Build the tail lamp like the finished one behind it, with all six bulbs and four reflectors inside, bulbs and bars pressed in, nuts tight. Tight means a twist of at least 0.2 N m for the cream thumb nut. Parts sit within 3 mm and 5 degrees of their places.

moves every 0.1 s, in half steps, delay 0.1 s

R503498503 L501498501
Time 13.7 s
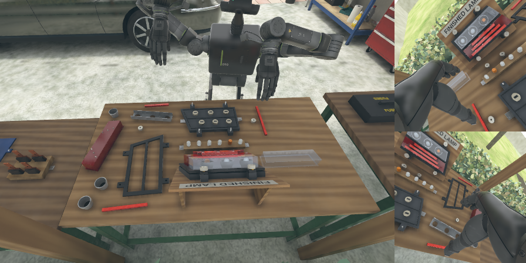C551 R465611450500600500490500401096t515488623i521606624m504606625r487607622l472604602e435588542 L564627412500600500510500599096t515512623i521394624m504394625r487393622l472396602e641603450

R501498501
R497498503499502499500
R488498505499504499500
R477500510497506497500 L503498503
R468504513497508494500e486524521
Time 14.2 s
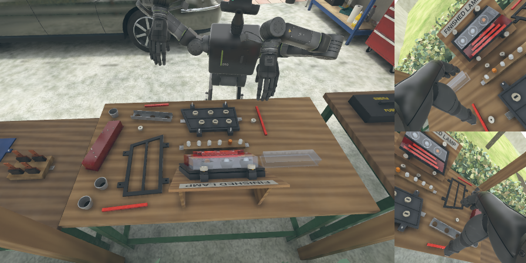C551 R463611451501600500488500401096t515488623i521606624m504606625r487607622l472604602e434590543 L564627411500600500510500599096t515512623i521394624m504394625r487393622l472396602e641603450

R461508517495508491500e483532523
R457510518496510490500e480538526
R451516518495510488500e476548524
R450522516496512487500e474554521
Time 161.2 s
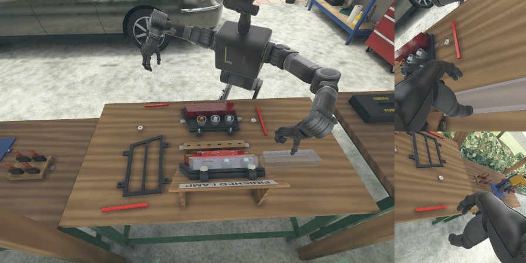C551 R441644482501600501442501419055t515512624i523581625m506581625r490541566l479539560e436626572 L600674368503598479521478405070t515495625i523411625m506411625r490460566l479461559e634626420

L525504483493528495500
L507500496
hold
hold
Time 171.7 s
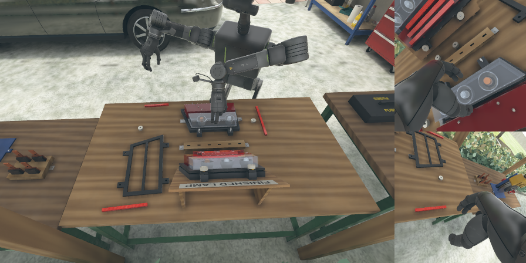C551 R441644482501600501442501419055t515512624i523581625m506581625r490541566l479539560e436626572 L520673419498597523496477597064t515493625i524414626m506414625r490459560l478460555e596596431

Lr500501505l501501504
Lr500500502
hold
hold
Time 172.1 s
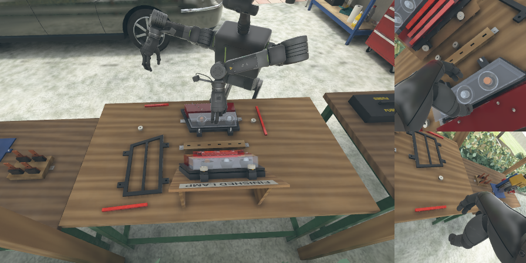C551 R441644483501600501442501419055t515512624i523581625m506581625r490541566l479539560e436626572 L520673419498597523496477597063t515492625i524414626m506414625r490460566l479461560e596596431

L504492502
L504488502
L503488500
hold
hold
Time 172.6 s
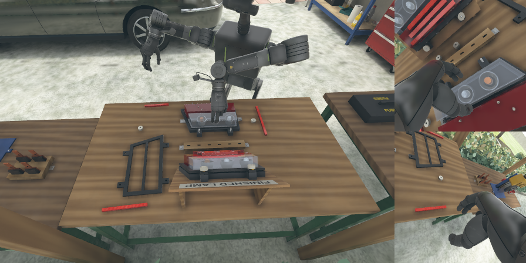C551 R441644483501600501442501419055t515512624i523581625m506581625r490541566l479539560e436626572 L520671419498597523496477597063t515492625i524414626m506414625r490459566l479461560e596595431

hold
Lt500501500i500499500m500501500
Lt500505501i498494501m499512496
Lt500512500i495487500m498530482
Lt500517499i494484499m499536463
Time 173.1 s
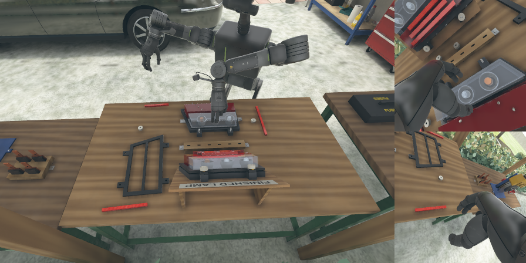C551 R441644483501600501442501419055t515512624i523581625m506581625r490541566l479539560e436626572 L520671419498597523496477597065t515497625i522407626m505428620r490459566l479461560e596595431

Lt500515498i493487498m501528460
Li496493498m501513471
hold
Lm500502493
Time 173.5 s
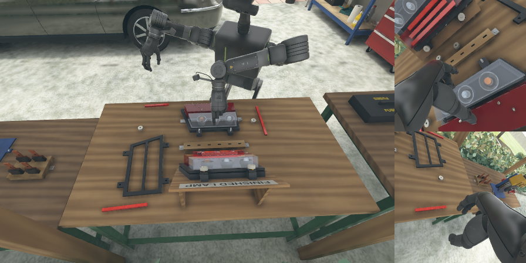C551 R441644483501600501442501419055t515512624i523581625m506581625r490541566l479539560e436626572 L520671419498597523496477597072t515512623i515395624m506456579r490459566l479461560e596595431

Lm500500495
B501498500
B504492500
L501498501 B508484500
